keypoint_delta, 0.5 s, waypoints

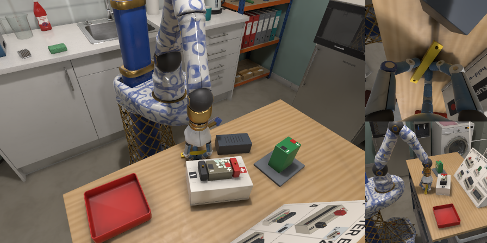R 48 611 518, 0 100 3, 12 3 -99, 17, tips 0 -22 144, 8 11 142, -8 11 142. Camera 623, 0 66 75, 100 0 0

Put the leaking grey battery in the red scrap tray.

R501416499501500506503499485t500498502i510501503m491502503
